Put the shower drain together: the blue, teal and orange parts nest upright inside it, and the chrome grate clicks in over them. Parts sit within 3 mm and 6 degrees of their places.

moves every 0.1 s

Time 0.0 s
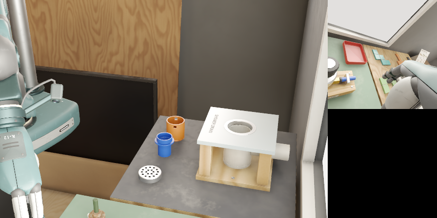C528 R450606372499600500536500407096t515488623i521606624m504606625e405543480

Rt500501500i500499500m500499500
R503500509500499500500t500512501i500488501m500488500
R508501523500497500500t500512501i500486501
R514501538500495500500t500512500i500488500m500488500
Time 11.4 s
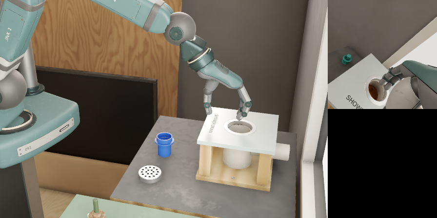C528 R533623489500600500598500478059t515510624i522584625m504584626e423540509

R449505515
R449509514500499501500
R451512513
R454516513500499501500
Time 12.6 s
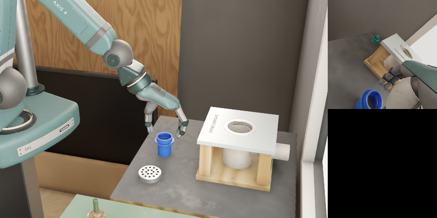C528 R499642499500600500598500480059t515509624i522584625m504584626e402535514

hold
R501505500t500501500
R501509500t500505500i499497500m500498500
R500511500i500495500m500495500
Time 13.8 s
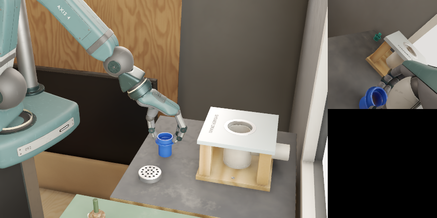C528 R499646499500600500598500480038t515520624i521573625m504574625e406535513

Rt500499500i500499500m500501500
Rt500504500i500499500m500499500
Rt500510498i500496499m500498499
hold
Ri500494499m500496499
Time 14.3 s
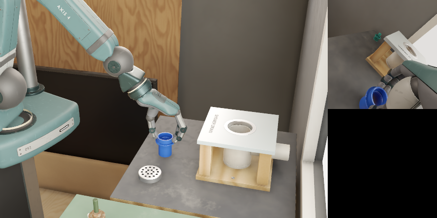C528 R499646499500600500598500480036t515522624i521573625m504574625e406535513

Rt501507499
hold
Ri499494499
hold
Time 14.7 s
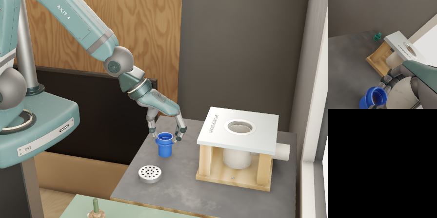C528 R499647499500600500598500480036t515522624i521572625m504573625e406535513

R500498500
R500487500
R501474500
R503461499
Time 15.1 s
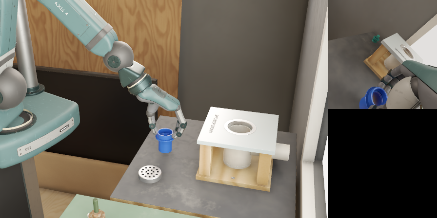C528 R499641499500600500598500480036t515522624i521572625m504573625e402535514

R506454498
R513451496
R520454494
R530461492
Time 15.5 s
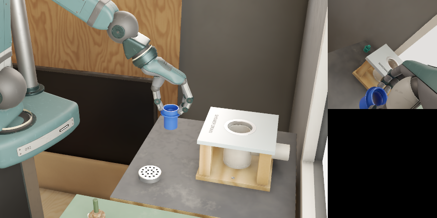C528 R504622497500600500598500480036t515522624i521572625m504573625e396534515

R537468489500501500500
R543478487
R547487486
R550494486500501499500t501509498
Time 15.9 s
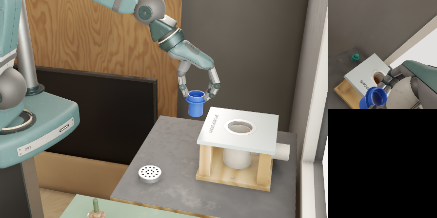C528 R521612492499600500598501479036t515522624i521572625m504573625e409536512

R549497486500501499500
R545499487t501511498i500493499
R540501488t500512498i500492499m501496500
R531504491
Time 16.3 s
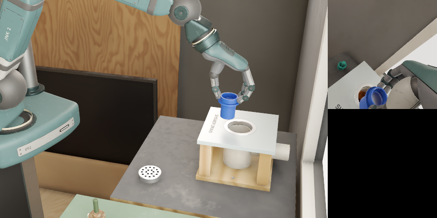C528 R540612487499600500598501478035t515522624i521572625m504573625e426542508

R523506493m500496499
R512504496t501508499i499494499m500497499
hold
R500499500
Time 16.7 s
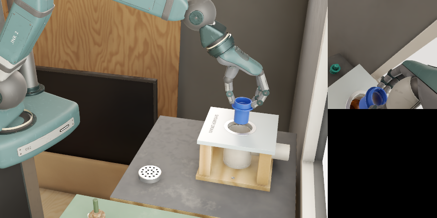C528 R546613485500600500598500478035t515522624i521572625m504573625e432545507

hold
R500501500
R499507500
R499513500
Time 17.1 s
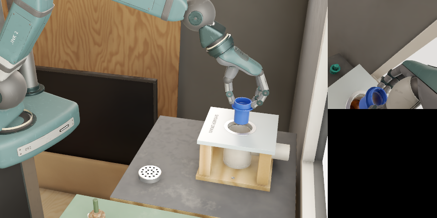C528 R546614485500600500598500478035t515522624i521572625m504573625e432545507

R499519500
R500521500
R500522500
R500521500
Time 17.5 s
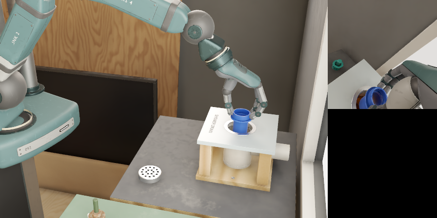C528 R546622485500600500598500478035t515522624i521572625m504573625e434546507

R499518500
R499514500t500506499i500496499m500498499
Rt500502500i500499500m500499500
R500502500t500499500i500501500m500501500
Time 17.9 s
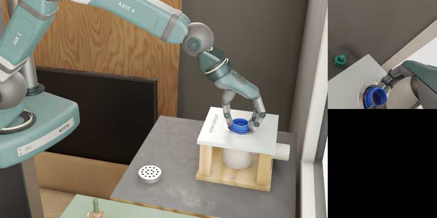C528 R546628485500600500598500478036t515521624i521572625m504573625e435547506

Rt500497500i500503500m500503500
Rt500495500i500505500m500505500
hold
Rm500502500
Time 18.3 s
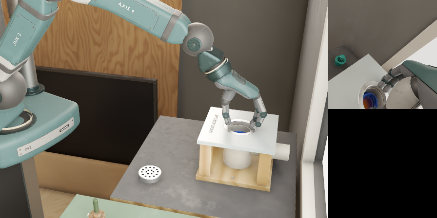C528 R546628485500600500598500478045t515517625i521577626m504578625e435547506

hold
hold
hold
R507489507500499500500t500506500i500495500m500495500
R515481516500497500500
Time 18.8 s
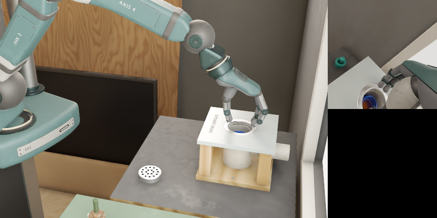C528 R547625487500600500598500479041t515519625i521575626m504575625e435547507

R526484529500494500500i500495500m500495500
R533496538500493500500t500503500m500499500
R538506543500492500500t500508498i500495499m500498499
R537512543500492500500t500501500i500499500m500499500
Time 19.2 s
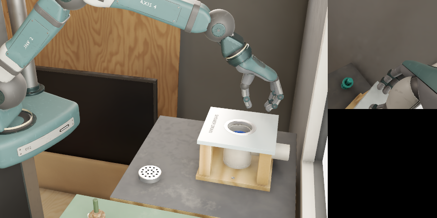C528 R561625502499600500599501489030t515525624i521570625m504572625e444553510

R534520540500493500500m500499500
R530528536500494499500
R521535525t500498500i500501500
R512537515500498499500
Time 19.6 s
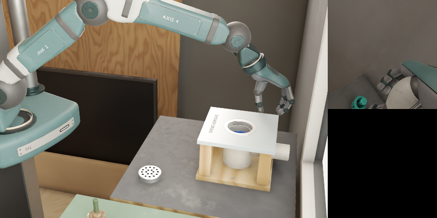C528 R572637514500600500600500497033t515523624i521571625m504572625e456563514

R505532506
R501525503
R500513501
R499505500
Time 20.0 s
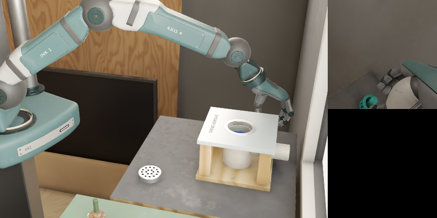C528 R573645515500600500600500497034t515522624i521571625m504572625e459567514

hold
R500500500
Rt500504500i500496500m500496500
R500505500i500497500m500499500
R500509500500500500500t500504500i500496500m500496500
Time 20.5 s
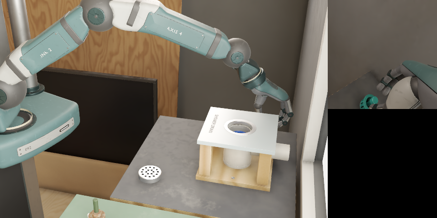C528 R573646515500600500600500497029t515525624i521569625m504569625e459567514

R500511500t500501500i500499500m500499500
R500509500t500504499i500497499m500498500
R500505500t500503500i500498500m500497500
Rt500503500i500497500m500499500
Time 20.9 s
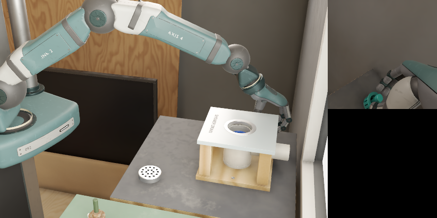C528 R573650515500600500600500497023t515528624i521566625m504567625e460569514

Rt501507498i500495499m500497499
Rt500501500i500499500m500499500
Rt500504499i500498499m500498499
Rt499500502i500498501m500496501
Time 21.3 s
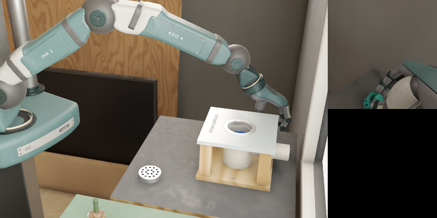C528 R573650515500600500600500497015t516533623i521562624m504564624e460569514

Rt499501501
Rt500502501i500497501m500496501
Rt500505500i500495500m500495500
Rt500505500i500494500m500494500
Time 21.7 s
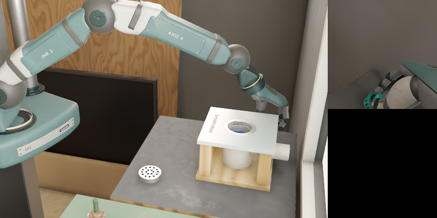C528 R573650515500600500600500497009t515535625i521559626m504559626e460569514

Rt500501500i500497500m500494500
Rt500506498i500497499m500499499
Rt501512496i500494497m500498498
Rt501514495i499493497
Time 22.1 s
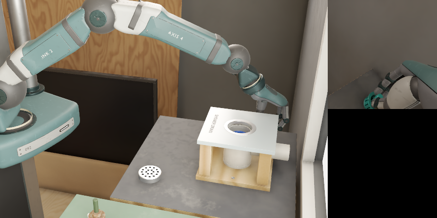C528 R573650515500600500600500497006t515536624i521557625m504558626e460569514

Rt501512496m500496498
Rt501512496i499492497m501494497
hold
hold
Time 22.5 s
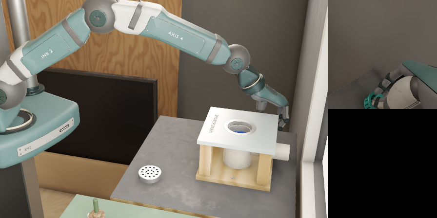C528 R573650515500600500600500497006t515537624i521556625m504558626e460569514

R500486500
R500471500
R499456500
R498449498t501513496
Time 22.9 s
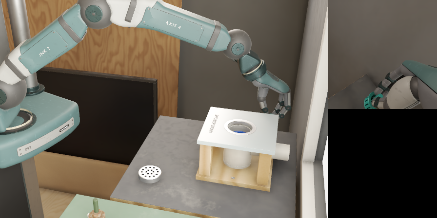C528 R573637515500600500600500497006t515537624i521556625m504558626e458566514

R494446493500501500500
R488450486500502500500
R479459476500504500500
R471471467500506501500
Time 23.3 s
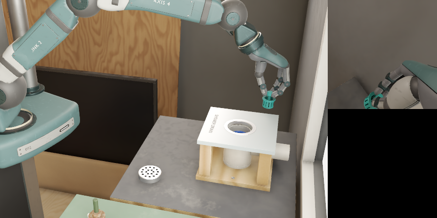C528 R566618508501600500600499493006t515537624i521556625m504558626e451558513

R466483461500507501500
R465493459500507500500
R466499461500507500500
R469501464500507501500
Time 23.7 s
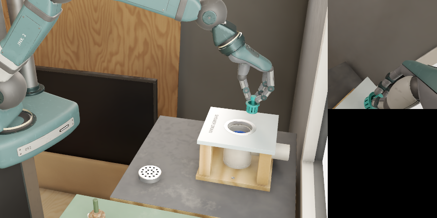C528 R552615492501600500599499483006t515537624i521556625m504558626e438548509

R475503470500506501500
R482504477500504501500
R490503487500502500500
R496501494500501500500
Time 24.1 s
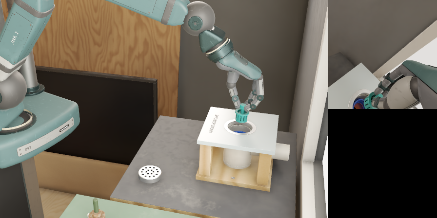C528 R546617485500600500597500478006t515537624i521556625m504558626e433545507

hold
hold
R500509500
R500519500
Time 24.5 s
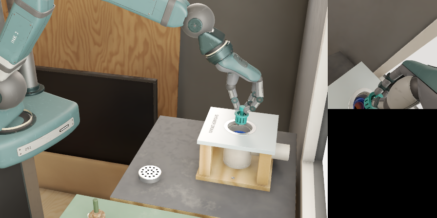C528 R546619485500600500597500478006t515537624i521556625m504558626e433545507

R500525500
R499526500
R500523500
R500519500t500510497i500494498m500495498
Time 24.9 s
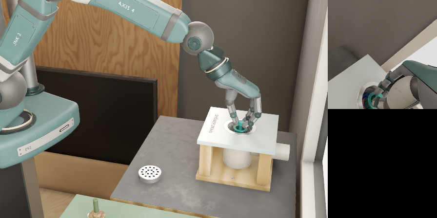C528 R546629485500600500597500478006t515537624i521556625m504558626e435547506

R500510500t500503499i500498499m500498499
Rt500499500i500501500m500501500
R500500500t500497500i500503500m500503500
Rt500496500i500504500m500504500
